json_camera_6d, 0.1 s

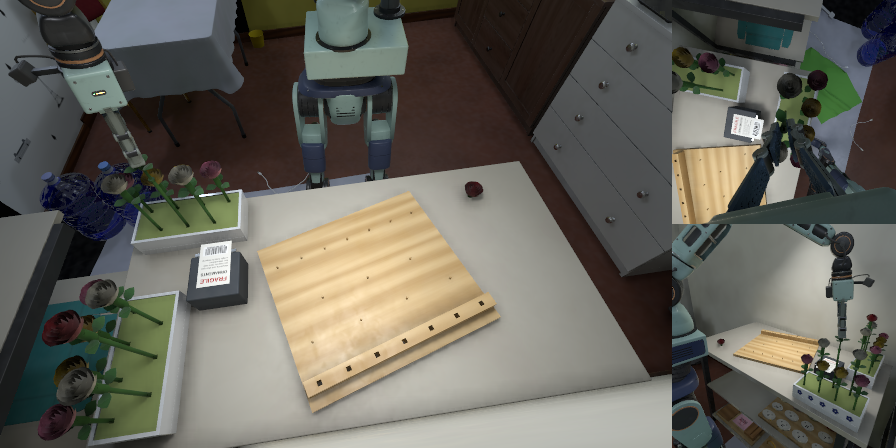R -397 -136 612, -10 61 79, -56 -69 46, 13. Base. Camera 1524, -5 -53 -85
{"arm": {"position": [-0.397, -0.136, 0.612], "rotation": [-0.821, 0.400, -0.408, -0.563, -0.688, 0.458], "gripper": 0.013}, "base": [0.000, 0.000, 0.000]}

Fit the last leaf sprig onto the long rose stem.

{"arm": {"position": [-0.397, -0.131, 0.616], "rotation": [-0.821, 0.399, -0.408, -0.562, -0.688, 0.458], "gripper": 0.012}, "base": [0.000, 0.000, 0.000]}
